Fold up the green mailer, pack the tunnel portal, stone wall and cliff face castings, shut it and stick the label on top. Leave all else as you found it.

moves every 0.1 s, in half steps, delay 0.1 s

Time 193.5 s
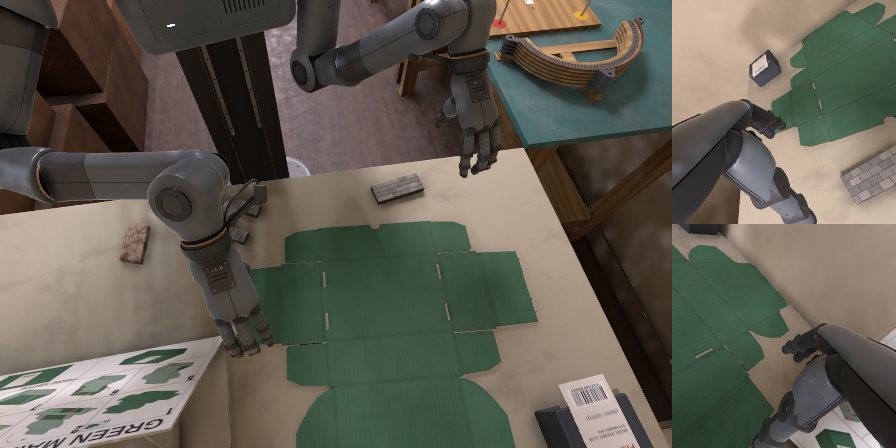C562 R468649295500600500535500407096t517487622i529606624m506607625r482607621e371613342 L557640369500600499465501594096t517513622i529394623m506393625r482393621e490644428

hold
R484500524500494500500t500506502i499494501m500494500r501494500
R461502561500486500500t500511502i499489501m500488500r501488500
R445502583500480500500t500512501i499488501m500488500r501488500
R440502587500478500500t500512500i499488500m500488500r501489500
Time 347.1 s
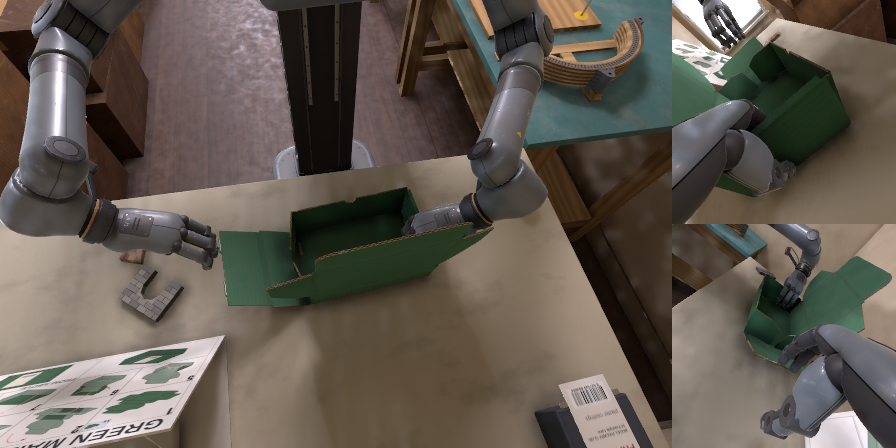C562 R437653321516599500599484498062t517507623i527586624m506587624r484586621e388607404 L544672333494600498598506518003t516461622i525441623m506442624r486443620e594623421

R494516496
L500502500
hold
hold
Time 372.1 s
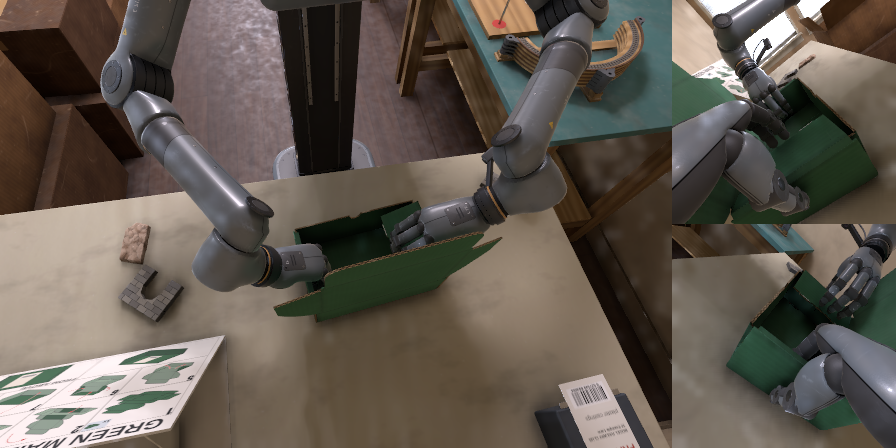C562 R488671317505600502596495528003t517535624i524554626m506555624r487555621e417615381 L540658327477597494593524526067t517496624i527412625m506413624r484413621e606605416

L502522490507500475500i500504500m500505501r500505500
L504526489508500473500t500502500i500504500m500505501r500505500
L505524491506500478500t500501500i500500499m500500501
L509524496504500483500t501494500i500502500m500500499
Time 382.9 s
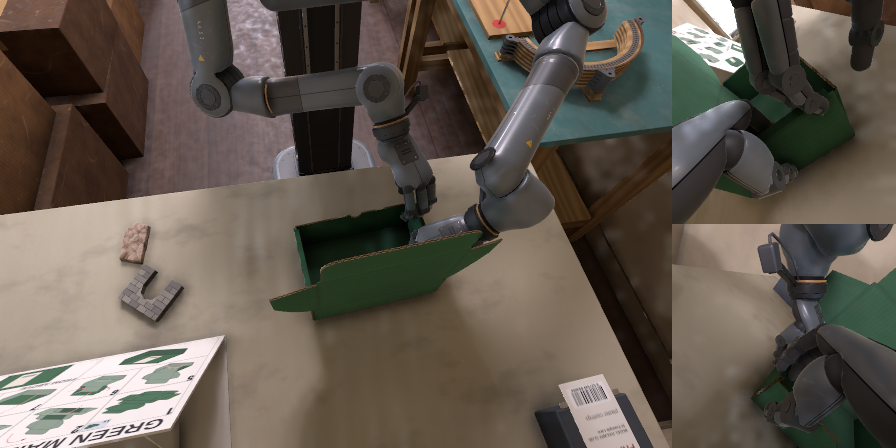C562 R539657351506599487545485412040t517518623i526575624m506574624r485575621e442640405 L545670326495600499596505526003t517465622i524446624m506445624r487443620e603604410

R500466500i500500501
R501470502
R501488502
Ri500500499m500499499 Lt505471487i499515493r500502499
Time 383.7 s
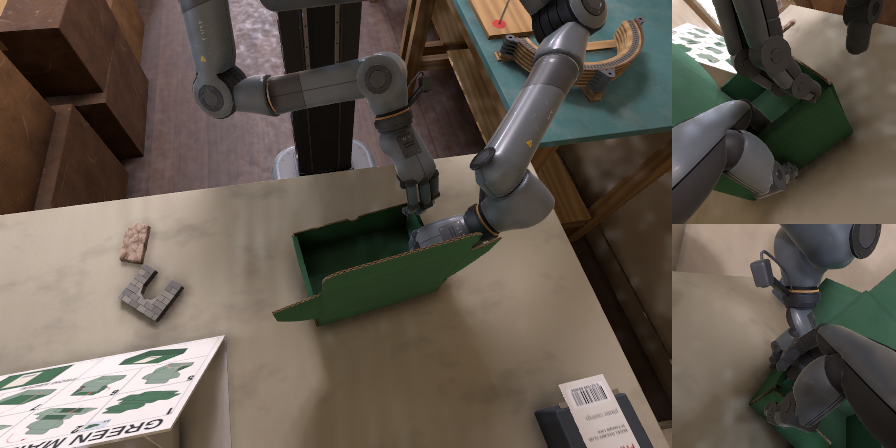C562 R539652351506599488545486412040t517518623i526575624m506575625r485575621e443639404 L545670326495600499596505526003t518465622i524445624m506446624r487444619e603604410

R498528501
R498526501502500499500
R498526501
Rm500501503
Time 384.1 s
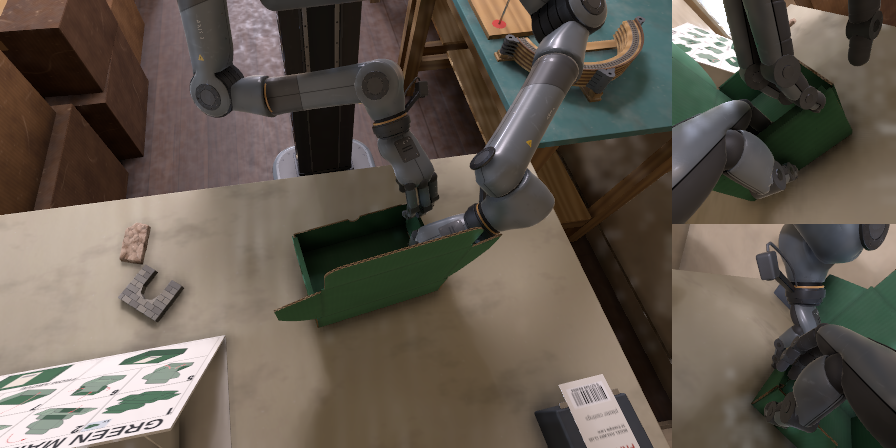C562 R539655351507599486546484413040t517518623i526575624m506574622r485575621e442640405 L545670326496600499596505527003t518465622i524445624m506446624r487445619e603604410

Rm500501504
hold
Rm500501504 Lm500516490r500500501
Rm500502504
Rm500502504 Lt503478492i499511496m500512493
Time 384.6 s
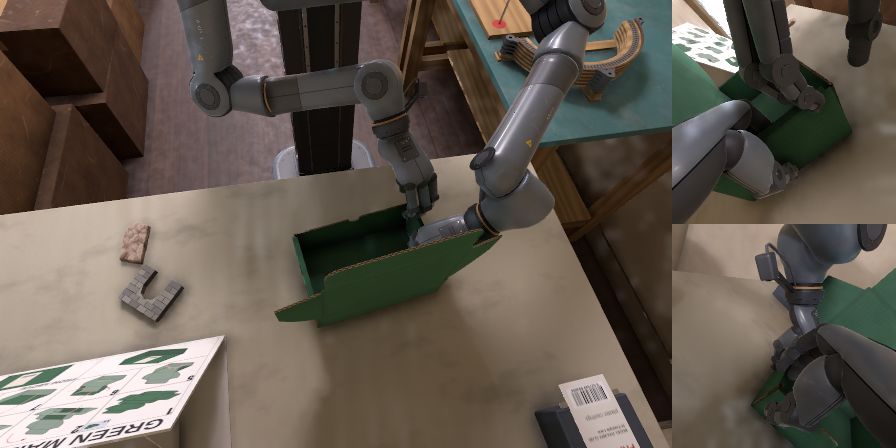C562 R539655351508599485546483413040t517518623i526575624m506574623r485575621e442640405 L545670326496600499596505527003t518465622i524445624m506446624r487445619e603604410

Rm500502504 Lt501492498i500504499m500504498r500500499
Lt500501500i500499500m500499500
Rm500502504 Lm500499500r500499499
R499526503 Lt500501499i500498499m500498499r500497500
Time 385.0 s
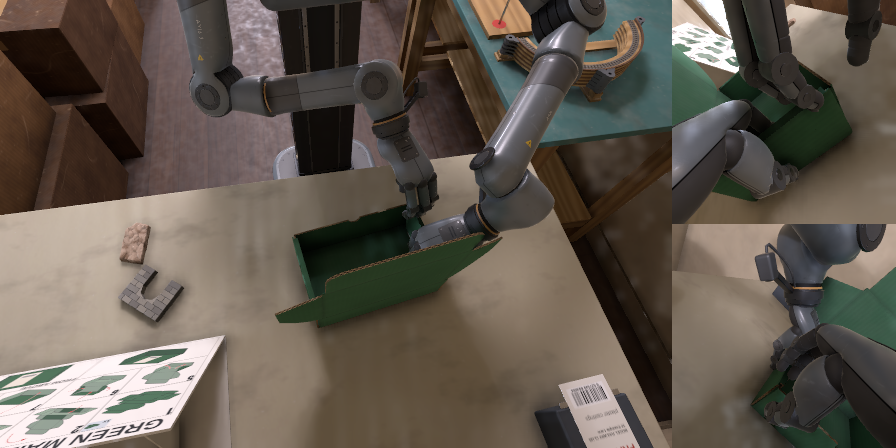C562 R539655351508599485546483413040t517518623i526575624m506575625r485575621e442640405 L545670326496600499596505527007t517468623i524444625m506445624r487444619e603604410

Rm500502503 Lt501501500i500498500m500498500r500497500
Lt501504500i501493500m500493500r499494501
Lt500511500i501487500m500487500r499489501
Lt500515500i502483500m500483500r499487501
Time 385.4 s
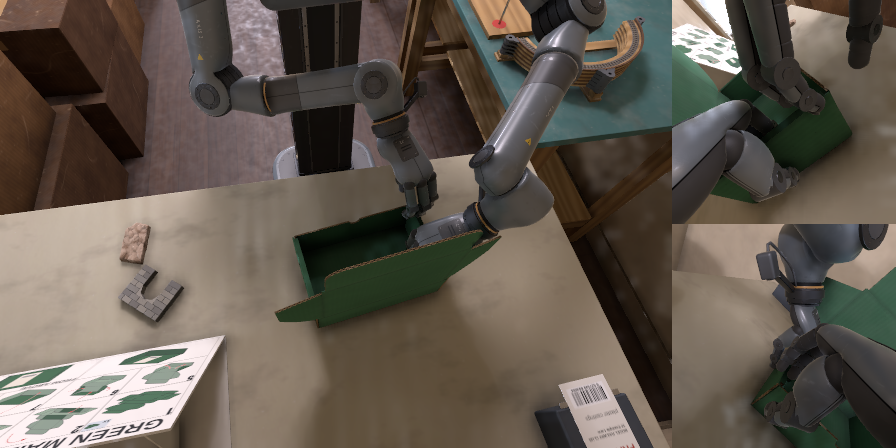C562 R539655351508598485546483413041t517518623i526575624m506576625r485575621e441640405 L545670326495600498596505527012t518470623i525441624m506442624r486441619e603604410

Rm500501502 Lt499513501i501485501m500485501r499485501
Lt500507501
Rm500500502 Li500496500
Lm500498500r500498500
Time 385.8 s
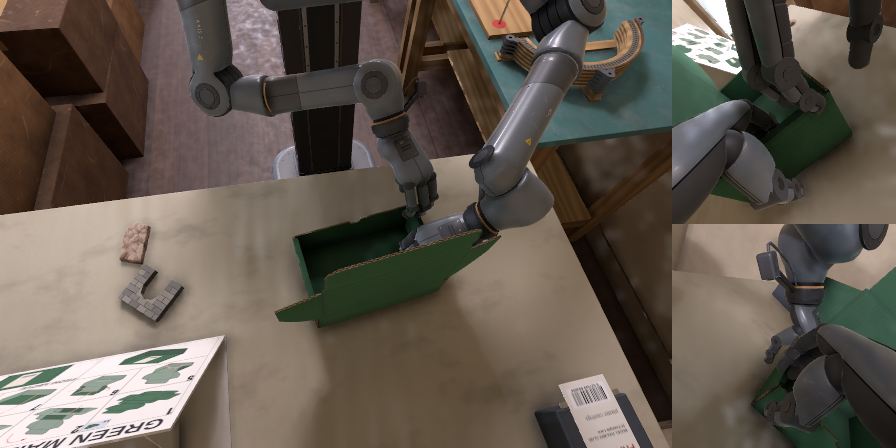C562 R539655351508598485546483413041t517518623i526575624m506576625r485575621e441640405 L545670326496600498596505527046t517485624i526423625m506423624r485424621e603604410

Lr500499500
Lt500499500
hold
Rm500500501
R498530501
R497532499m500499501
R498532501m500499502
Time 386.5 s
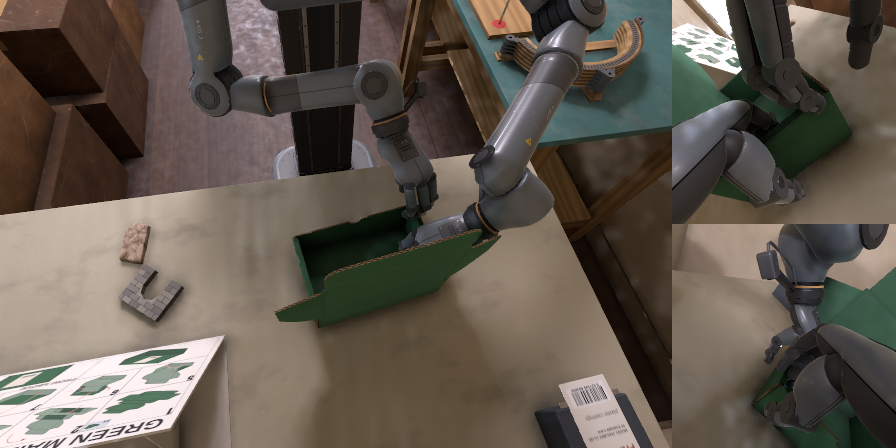C562 R539655351508598485546483413041t517518623i526575624m506576624r485575621e441640405 L545670326496600498596505527047t517485624i526422625m506421624r485422621e603604410

R498532501
hold
hold
Rm500498503
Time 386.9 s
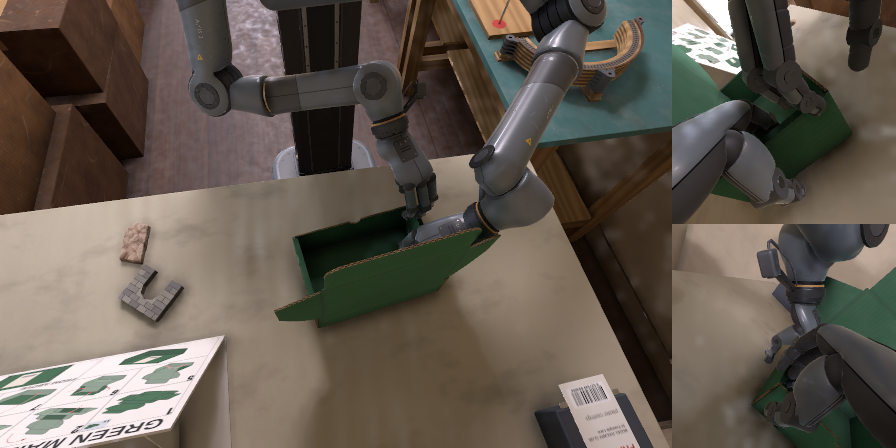C562 R539655351508598484546482413041t517518623i526575624m506576624r485575621e441640406 L545670326496600498596505527047t517485624i526422625m506421624r485422621e603604410

hold
L502504495
hold
Rm500498503
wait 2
R498534501m500498503 Lt500503500i500497500m500498500r500497500
R498536501
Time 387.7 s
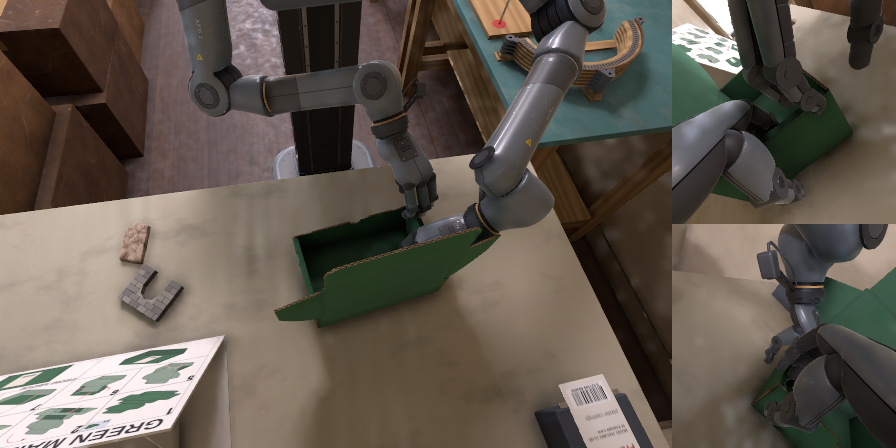C562 R539655351508598484546482413041t517518623i526575624m506575624r485575621e441640406 L545670326496600498596505527047t517485624i526422625m506421624r485422621e603604410

Li500498500m500498500
R496532502
R496514502e499496494
R496490500
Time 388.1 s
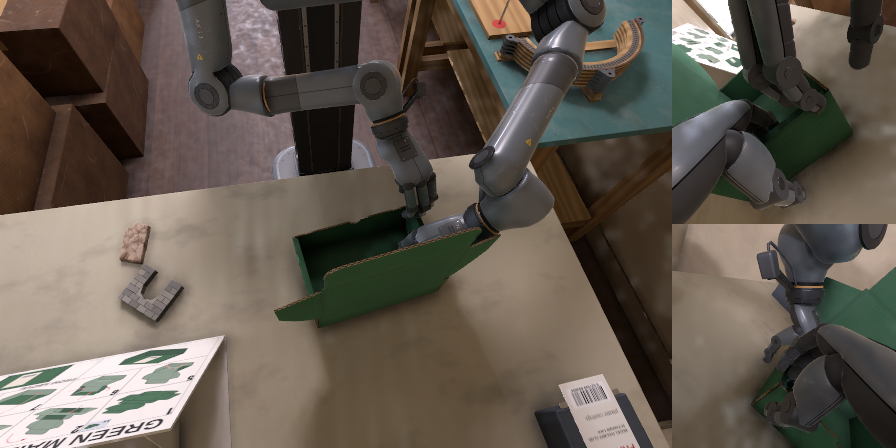C562 R539655351508598484546482413041t517518623i526575624m506576625r485575621e441640406 L545670326496600498596505527052t517487624i527419625m506419624r484419621e603604410

R487464499
R473442499504498500500 L500496500
R442448493503492501500m500500498 L498464501
R414466483503486503500m500501497 L498430501
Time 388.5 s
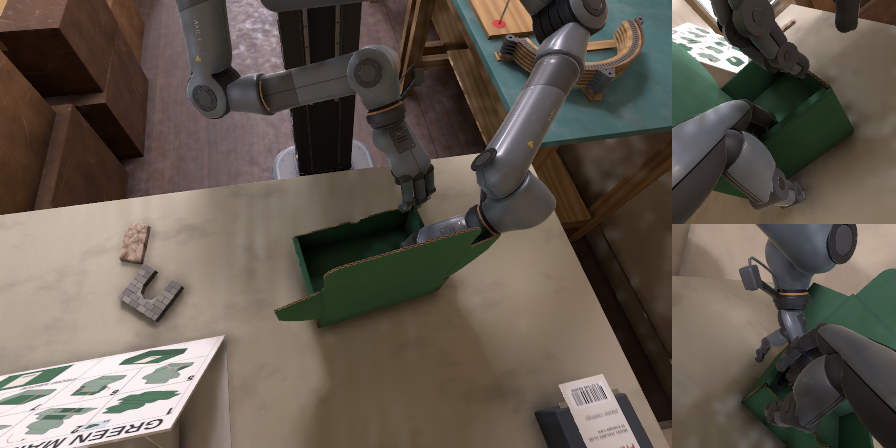C562 R532646350507599488549486414040t517518623i526575624m506573627r485575621e438639404 L545667325495600499596505527052t517487624i527419625m506419624r484419621e604603410

R400478476503482503500 L500410500
R396484471503482501500e408480510 L501408502500498500500
R395488470503482501500 L512424517501490497500
R401490473502482504500 L523446533502480495500
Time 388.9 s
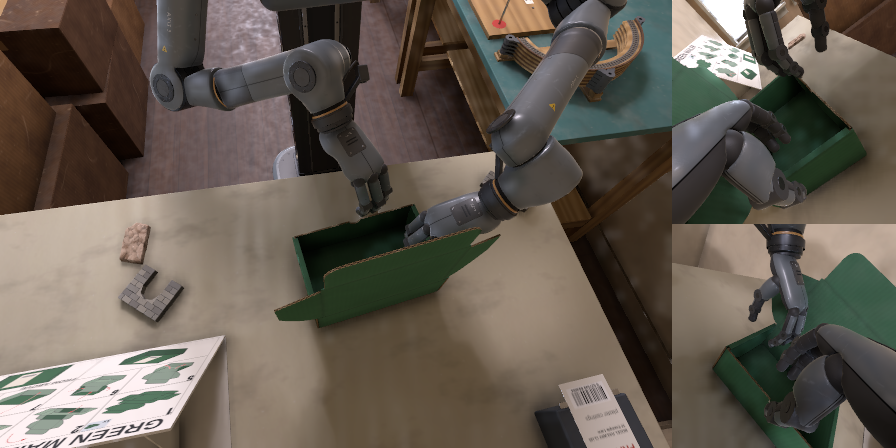C562 R512642345507599491559488420040t517518623i526575624m506575624r485575621e424637405 L545650326496600498596505528052t517487624i527419625m506419624r484419621e607597411

R431494482501486502500 L530464544504474494500
R462498488501492502500 L530480544504474494500e538466547
R484500494 L520492526503484497500e522480530
Le507496510
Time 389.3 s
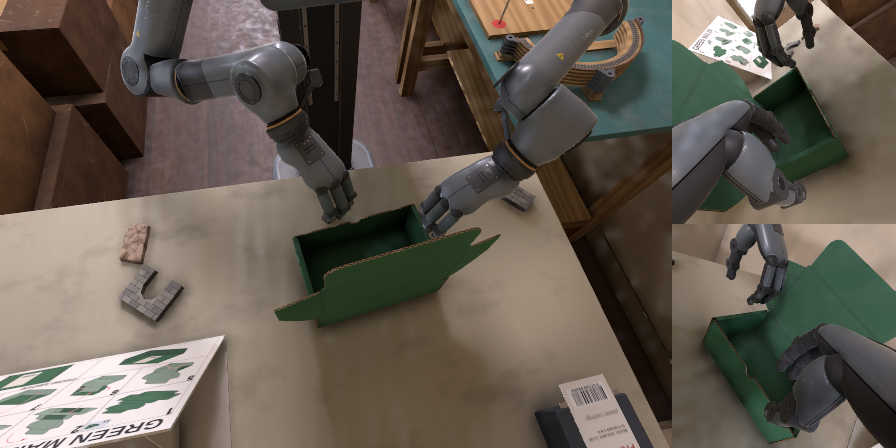C562 R498641341507599492566489425040t517518623i526575624m506575624r485575621e410632408 L551643335500600500589500545052t517487624i527419625m506419624r484419621e616590421

L499502498
hold
hold
hold
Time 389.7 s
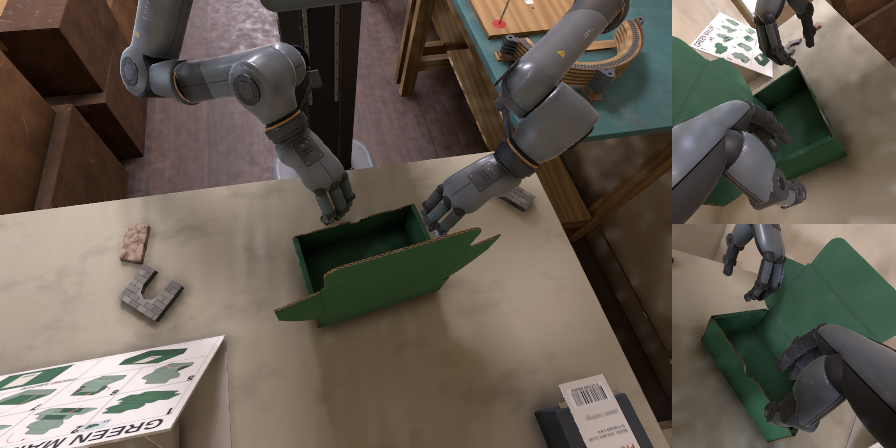C562 R498641341507599492566490425040t517518623i526575624m506575624r485575621e410632408 L551643335500600500589500546052t517487624i527419625m506419624r484419621e617590422

L499500503
L499498503
hold
hold
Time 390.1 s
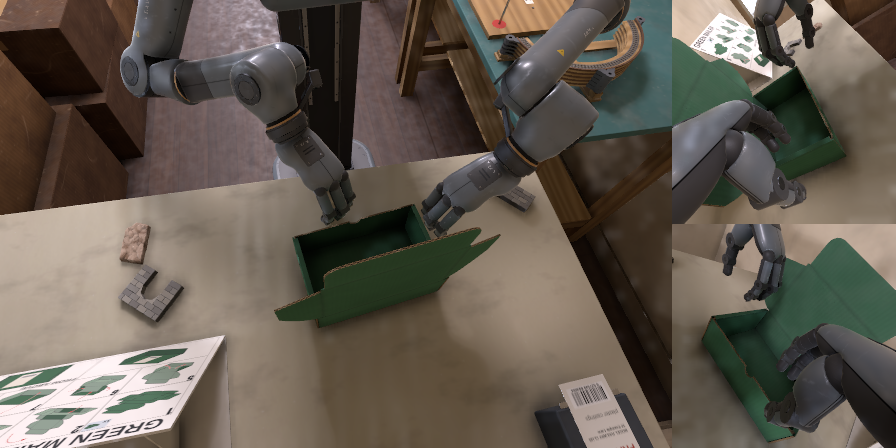C562 R498641341506599492566490425040t517518623i526575624m506575624r485575621e410632408 L551643335500600500589500546052t517487624i527419625m506419624r484419621e617590422

R460508485502516499500t500498500i500502500m500503500r500503500 L539506514500486500500
R421516469503532501500t500493500i501507500m500508500r499508500 L575512526500474500500
R408518464501536502500 L572510530498476501500
R407518462501538502500m500504500 L551506521498484501500
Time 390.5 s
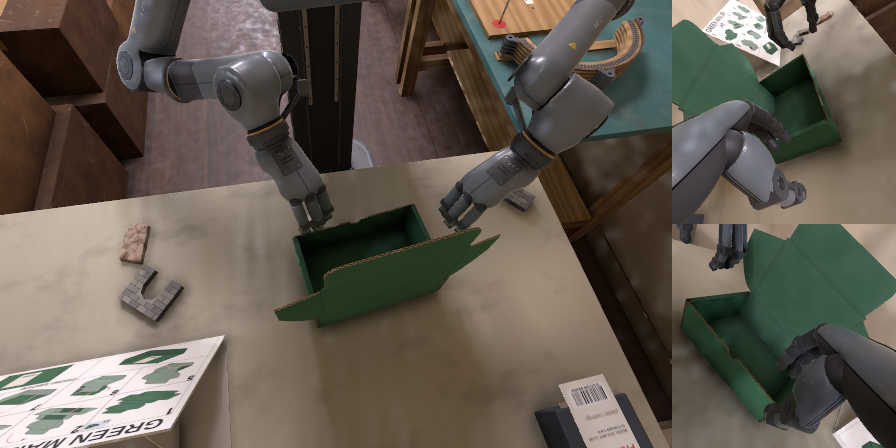C562 R487643337505600493553491416049t517514623i527579624m506580624r484580621e407632412 L561644339500600500583500556052t517488624i527419625m506419624r484419621e620588429

R406520460503538503500 L526504510500492500500
R405520458503538503500
R405518458503538501500 L498500496502500499500
R407518462503538501500
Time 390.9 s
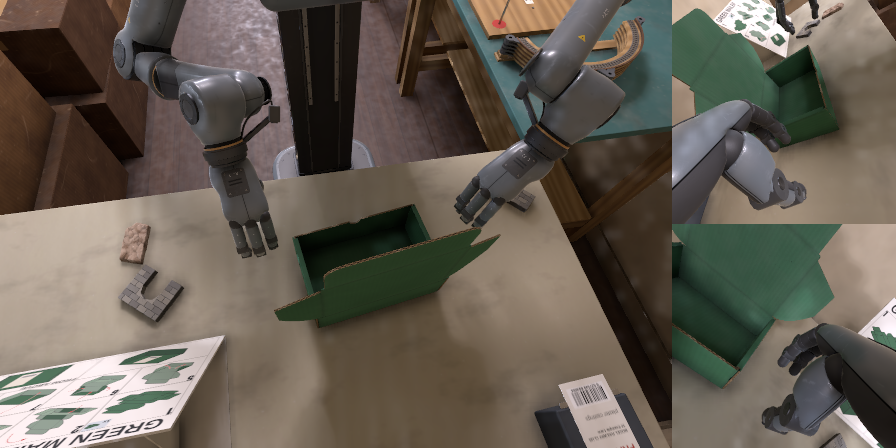C562 R466648328502600494527494404054t517512623i527582624m506582624r484583621e404631419 L566645341500600499580501560052t517488624i527419625m506419624r484419621e623585435

R407518462503536501500
R408518459501536502500 L501500502
R408518459501538502500
R409518461503538501500
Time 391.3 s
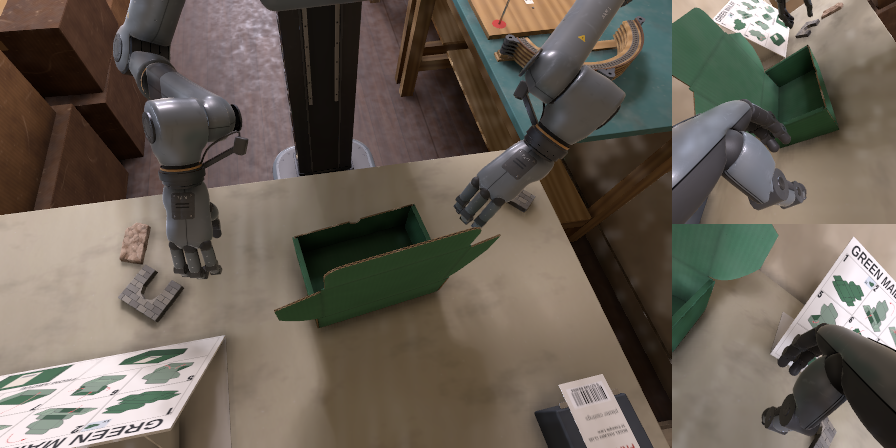C562 R446652320501600496499496400054t517512623i527582624m506582624r484583621e403631421 L566645341500600500580500560052t517488624i527419625m506419624r484419621e623585434

R409516461503538501500
R406516460502538499500e499494483
R406518460502536499500
R409518461503536501500
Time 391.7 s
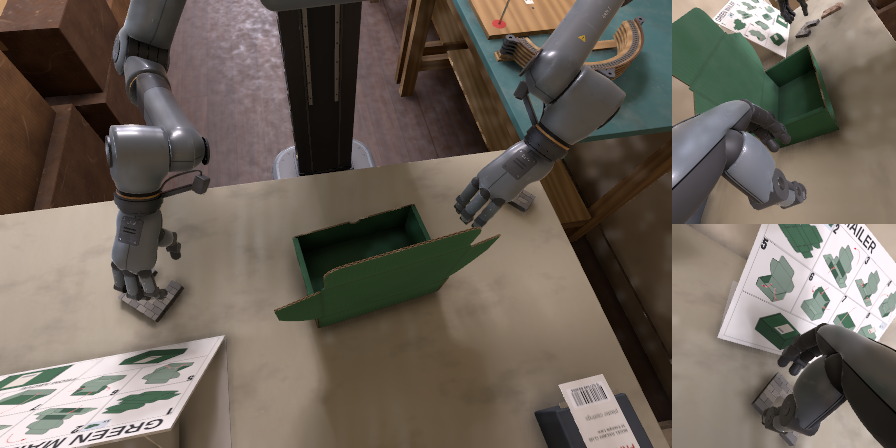C562 R422657310501600499467499405054t517512623i527582624m506582624r484583621e403631418 L566645341500600500580500560052t517488624i527419625m506419624r484419621e623585434

R427514469503530501500
R447510478500522500500
R474504490
R492500497
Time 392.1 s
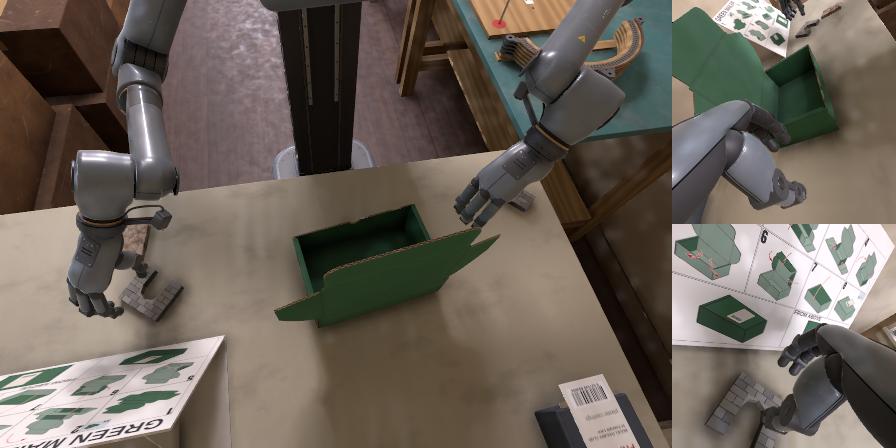C562 R410659305501600500452500412054t517512623i527582624m506582624r484583621e404630414 L566645341500600500580500560052t517488624i527419625m506419624r484419621e623585434

hold
R501500502500500500500
R502504499500502500500
R502528499500504500500
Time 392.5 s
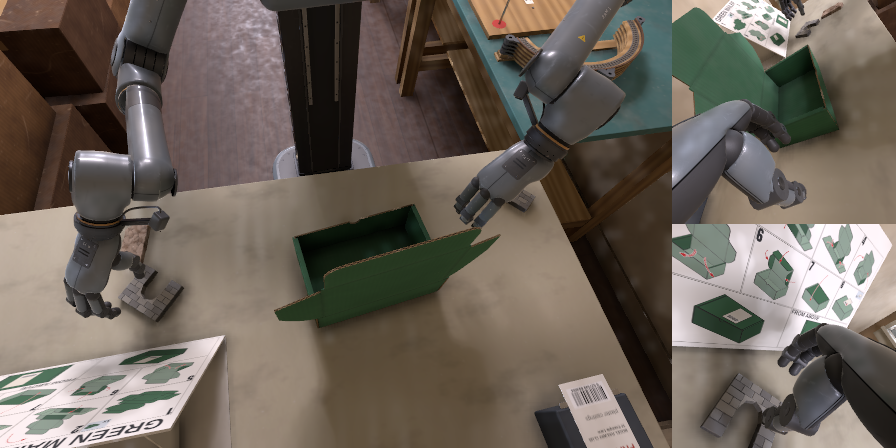C562 R410659305501600500452500412054t517512623i527582624m506582624r484583621e404630414 L566645341500600500580500560052t517488624i527419625m506419624r484419621e623585434

R504554498500506500500
R502560499500506500500
R500552500
R500538500
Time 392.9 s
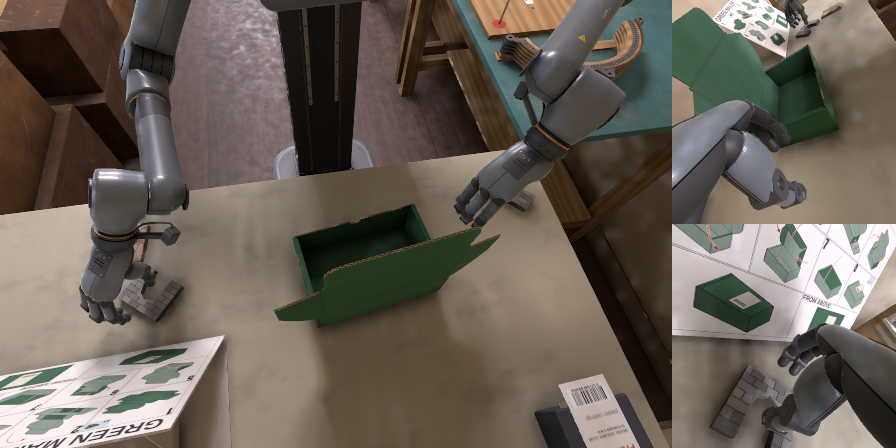C562 R411670305501600500449500414054t517512623i527582624m506582624r484583621e406632415 L566645341500600500580500560052t517488624i527419625m506419624r484419621e623585434

R501524502
R501510502
hold
R500500500
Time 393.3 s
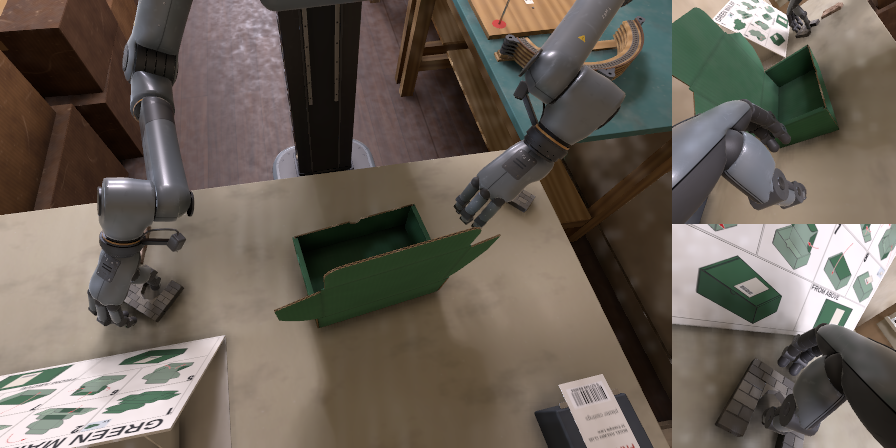C562 R411674305500600500449500414054t517512623i527582624m506582624r484583621e408633415 L566645341500600500580500560052t517488624i527419625m506419624r484419621e623585434

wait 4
R499500498
hold
hold
hold
R498502501
R498506501
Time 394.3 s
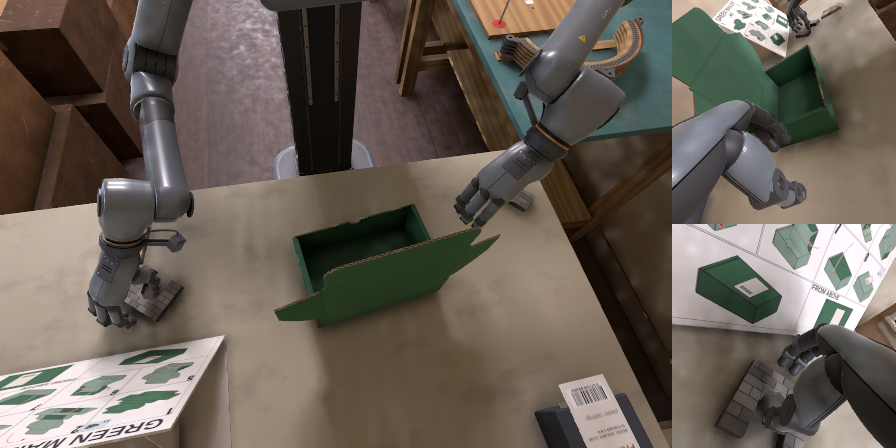C562 R411675305500600500449500414054t517512623i527582624m506582624r484583621e408633415 L566645341500600500580500560052t517488624i527419625m506419624r484419621e623585434

hold
hold
Rt500504500i500497500m500498500r500497500
Rt500506500i499495500m500495500r500495500
R502500499i499495500
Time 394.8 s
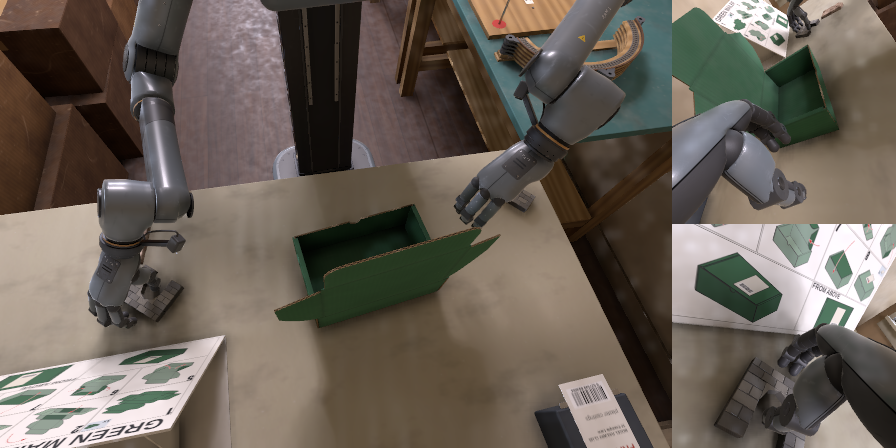C562 R410675305501600500449500414052t517513623i527580624m506581624r484581621e408633415 L566645341500600500580500560052t517488624i527419625m506419624r484419621e623585434

Rt500505500i500495500m500495500r500495500
Rt500504500i500496500m500495500r500496500
Ri500496500m500495500r500496500
Rt500504500i500496500m500495500r500496500
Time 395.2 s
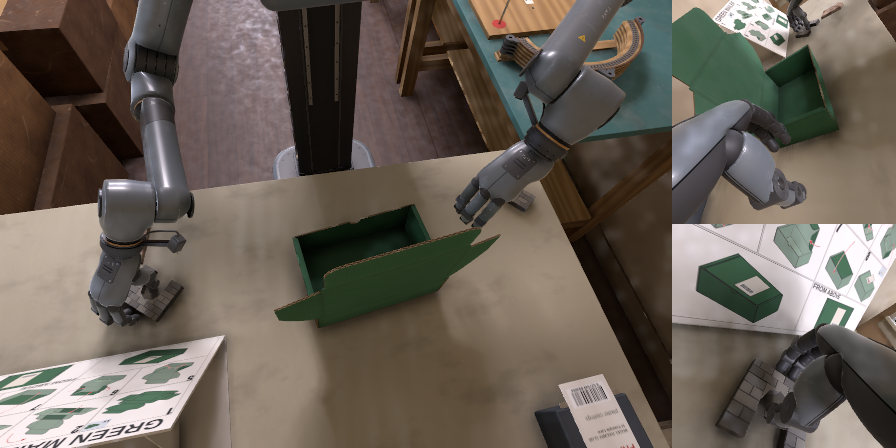C562 R411675305501600500449500414040t517518623i526574624m506574624r485575621e408633415 L566645341500600500580500560052t517488624i527419625m506419624r484419621e623585434

Rt500504500i500496500m500495500r500496500
Rt500504500i500496500m500496500r500496500
Rt500504500i500497500m500496500r500496500
Rt500504500i500496500m500495500r500496500
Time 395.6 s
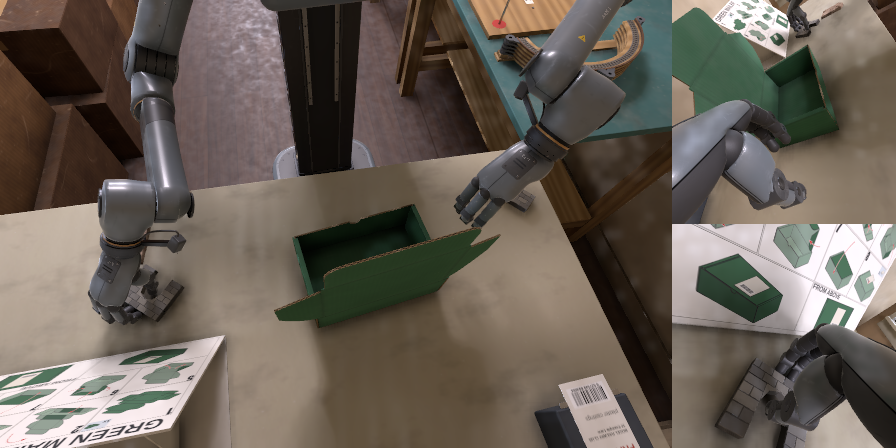C562 R411675305501600500449500414032t517521624i526569624m506569624r485570621e408633415 L566645341500600500580500560052t517488624i527419625m506419624r484419621e623585434

Rt500505500m500495500r500496500
Rt500505500i500496500m500495500r500496500
Rt500505500i500497500m500495500r500496500
Rt500505500i500496500m500495500r500496500
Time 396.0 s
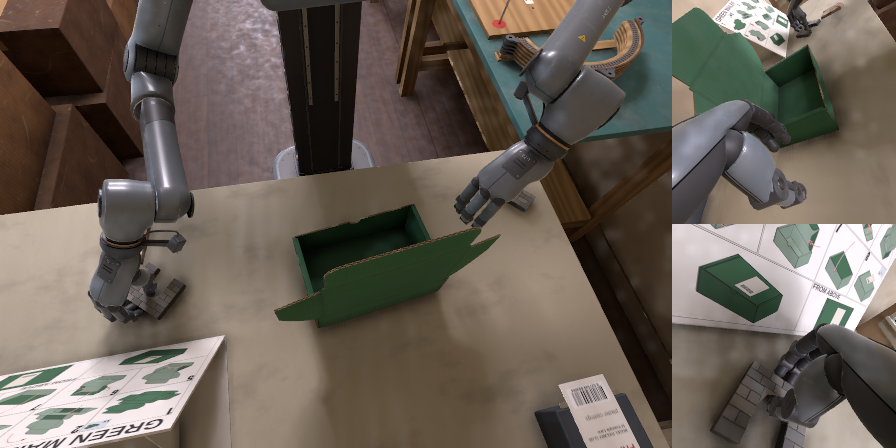C562 R411675305501600500449500414023t517525624i525565624m506563625r486565621e408633415 L566645341500600500580500560052t517488624i527419625m506419624r484419621e623585434

Rt500501500m500500499r500496500
Ri500496500m500501499r500496500
Ri500496500r500496500
Rt501508499i500499500m500497500r500500501
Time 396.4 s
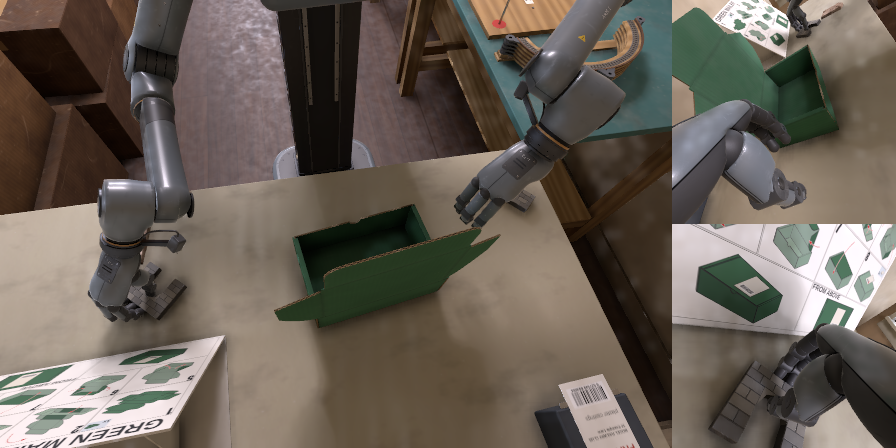C562 R411675305501600500449500414021t517525624i525562625m506563624r486561621e408633415 L566645341500600500580500560052t517488624i527419625m506419624r484419621e623585434

Rt501515496i500497498m500495499r500499500
Rt502520495i500494498m500495499r500498499
Rt501518495i499492497m500495498r500497499
hold
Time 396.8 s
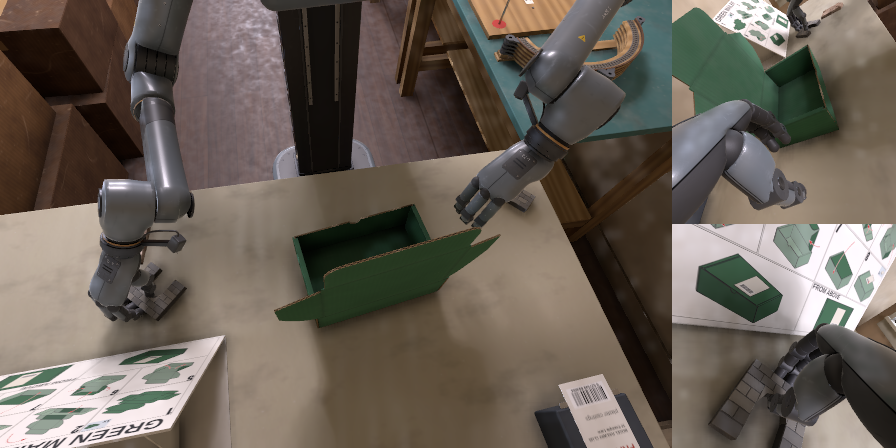C562 R411675305500600500449500414018t517527624i525562624m506561624r486561621e408633415 L566645341500600500580500560052t517488624i527419625m506419624r484419621e623585434

Rm500494498
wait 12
R498498501
R500486500
R500468500e488490497
R500446500
R501436502
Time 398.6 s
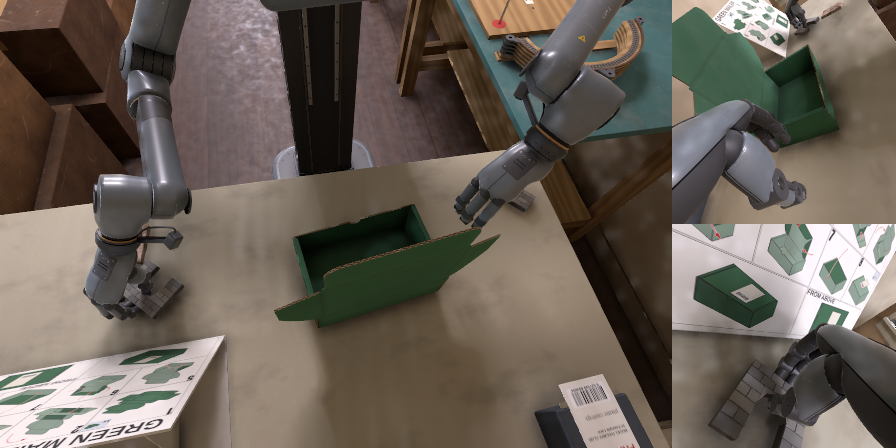C562 R411670305500600500449500414018t517527624i525562624m506561625r486561621e407632415 L566645341500600500580500560052t517488624i527419625m506419624r484419621e623585434

R500458500
R500486500
R500498500t500516496r500496499
hold
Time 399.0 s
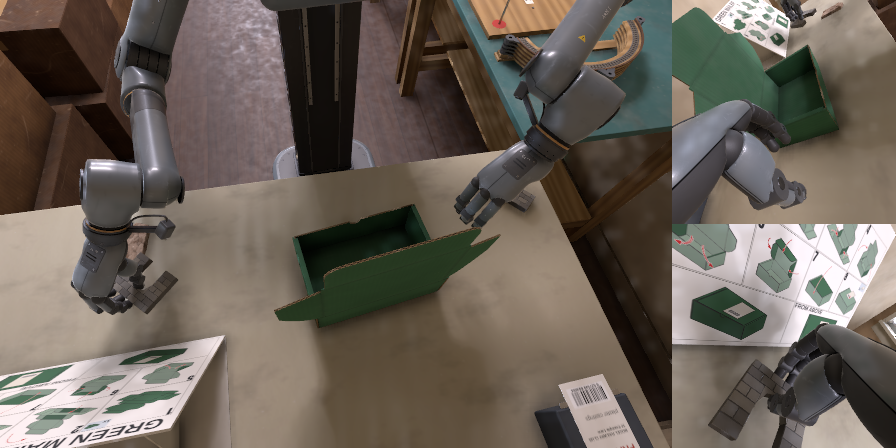C562 R411663305500600500449500414018t517527624i525562624m506561625r486561621e405631414 L566645341500600500580500560052t517488624i527419625m506419624r484419621e623585434

R507498501500498500500
R543488508502488499500
R580476513502476499500
R598470514501474497500
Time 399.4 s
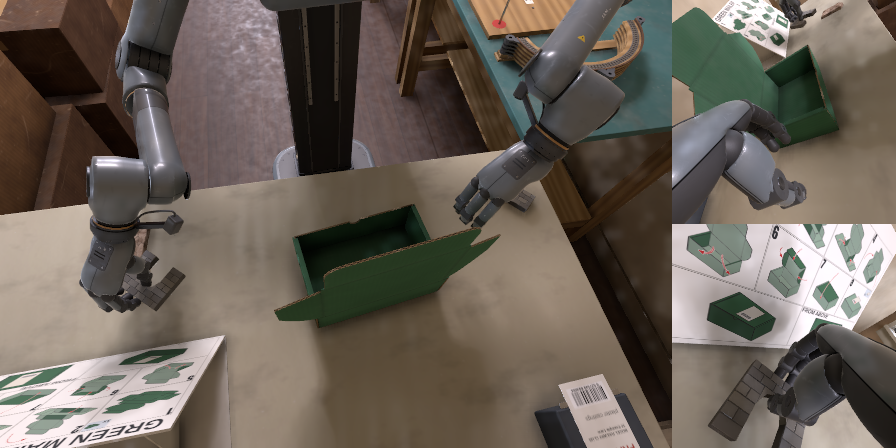C562 R417661306501600500454501411018t517527624i525562624m506561624r486560621e406631414 L566645341500600500580500560052t517488624i527419625m506419624r484419621e623585434

R601472512501474497500
R599472511501474497500
R597470512501476497500e513500479 L500500500
R597470512501476497500
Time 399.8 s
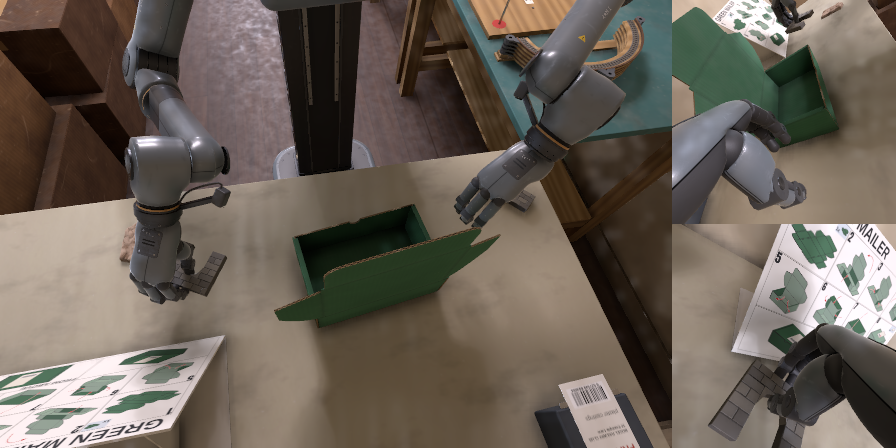C562 R439655308502600501473501404018t517527624i525562624m506561624r486560621e409632412 L566645341500600500580500560052t517488624i527419625m506419624r484419621e623585434

R597468512501476497500
R600468513499476498500
R598470514500474500500
R599472516500474500500
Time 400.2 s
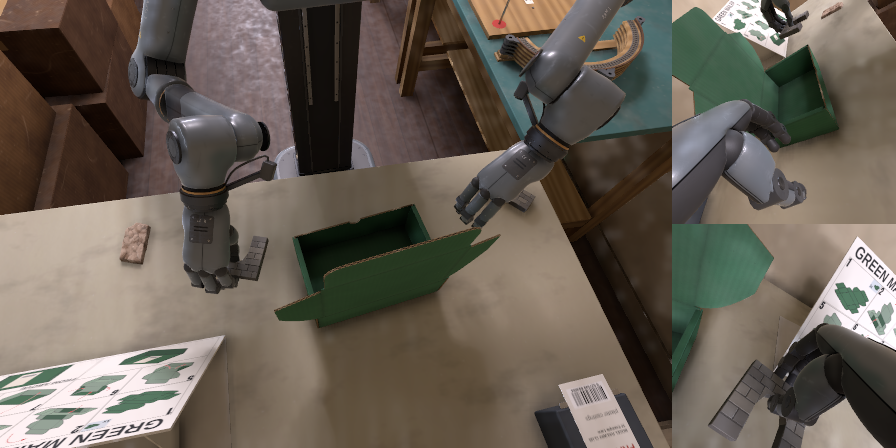C562 R461648311503600501491501400018t517527624i525562624m506561624r486560621e413633406 L566645341500600500580500560052t517488624i527419625m506419624r484419621e623585434

R599476516500474500500
R600484515499472503500
R600494515499472503500
R600510513498472501500
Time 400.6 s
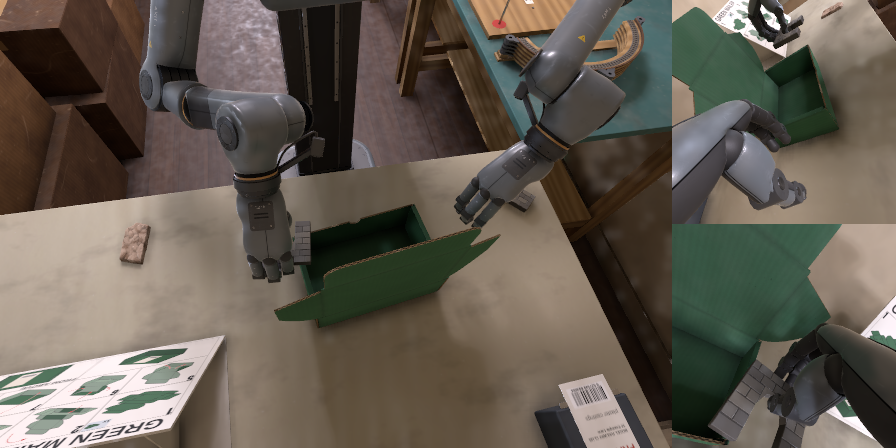C562 R483643314501600501512501401018t517527624i525562624m506561624r486560621e421632399 L566645341500600500580500560052t517488624i527419625m506419624r484419621e623585434

R594524511498474501500e532496479
R577532506500480500500
R553532501501488497500
R528520499501494497500i500494498r500496498
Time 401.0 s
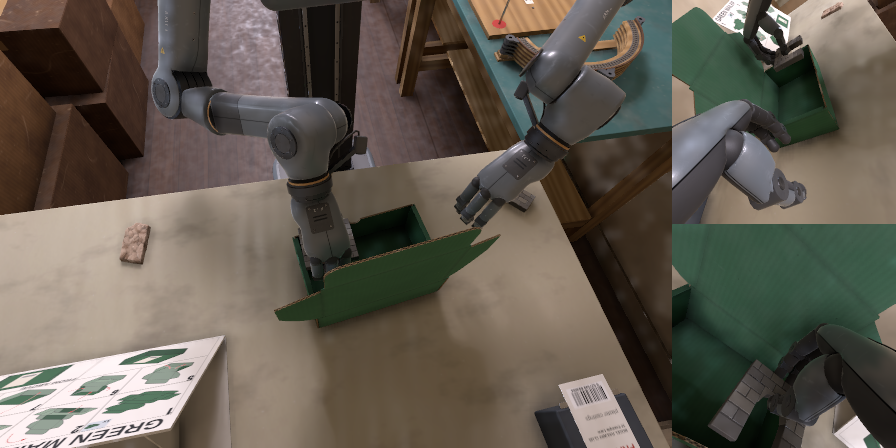C562 R502649316500600500529500404018t517527624i525562624m506561624r486560621e428632394 L567645341500600500580500560052t517488624i527419625m506419624r484419621e623585434

R506506499
hold
hold
R496522491t500512497i500496499m500496498r500498499
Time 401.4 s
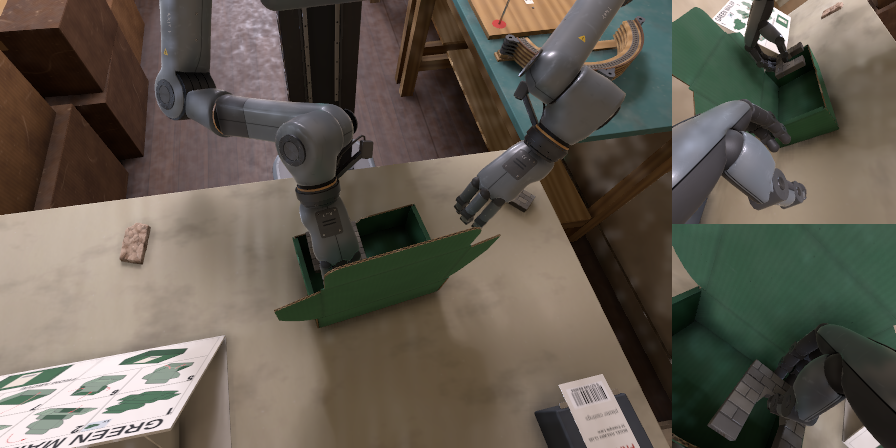C562 R504650316500600500530500405018t517527624i525562624m506561624r486560621e430632394 L566645341500600500580500560052t517488624i527419625m506419624r484419621e623585434

R495548483
R496566486
R498570496t500514497i500495499
R499566503t500515496i500494498m500495498
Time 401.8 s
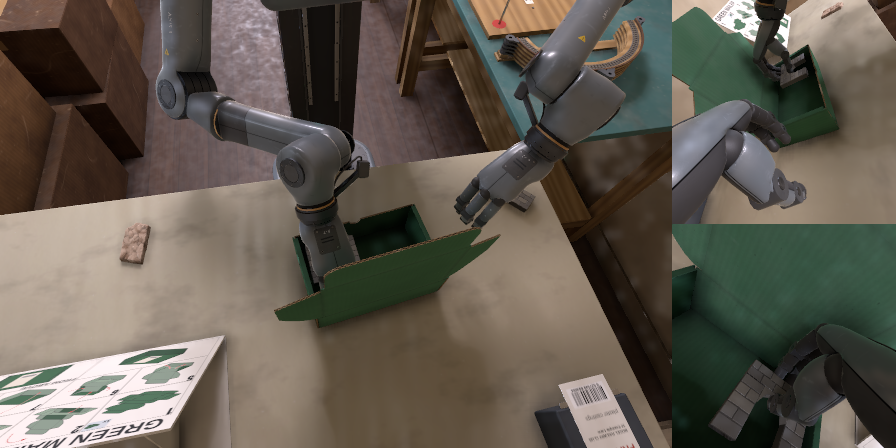C562 R503662314500600501530501405018t517527624i525562624m506561624r486560621e430633395 L566645341500600500580500560052t517488624i527419625m506419624r484419621e623585434

R501554502t500516496i500493498
R500536500t500513497i500495499
R499520498
R500506500
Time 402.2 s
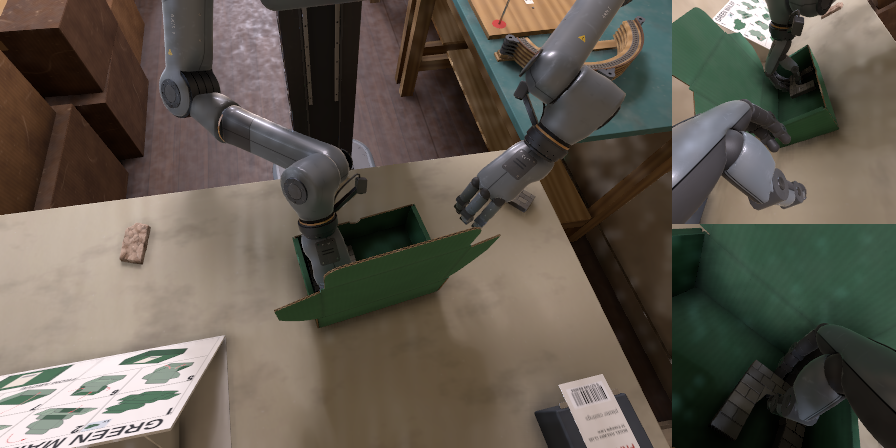C562 R503672314500600500530500405018t517527624i525562624m506561624r486560621e430635399 L566645341500600500580500560052t517488624i527419625m506419624r484419621e623585434

hold
hold
hold
Rt500507498i500497499m500498499r500499499
Rt500501500i500499500m500499500r500499500
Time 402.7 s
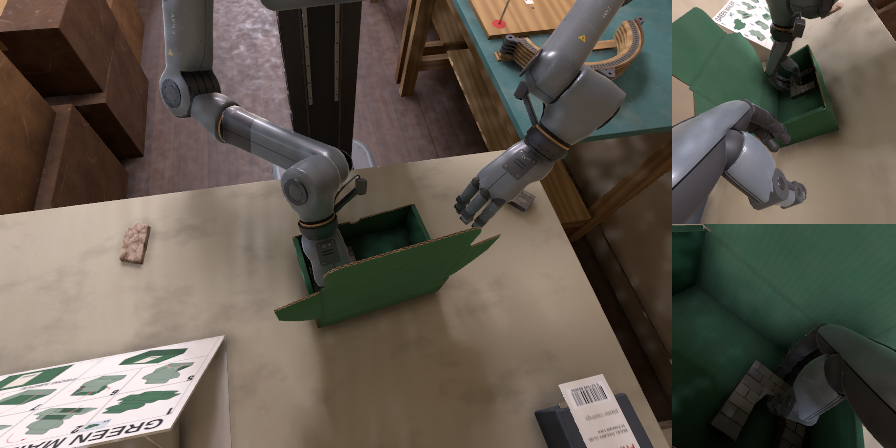C562 R503672314500600500530500405018t517527624i525562625m506561624r486560621e430635399 L566645341500600500580500560052t517488624i527419625m506419624r484419621e623585434

Rt500499500i500501500m500501500r500501500
Rt500499500i500502500m500502500r500502500
Rt500499500i500503500m500503500r500503500
Rt500498500i500503500m500503500r500503500
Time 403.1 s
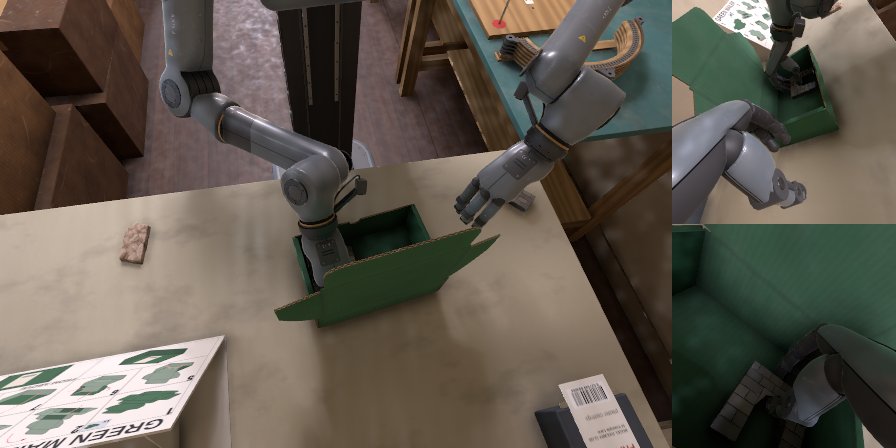C562 R503672314500600500530500405022t517524624i525564625m506563624r486562621e430635399 L566645341500600500580500560052t517488624i527419625m506419624r484419621e623585434

Rt500495499i501507500m500507500r499509500
Rt500497499
Rt500499500m500505500
Rt500501500
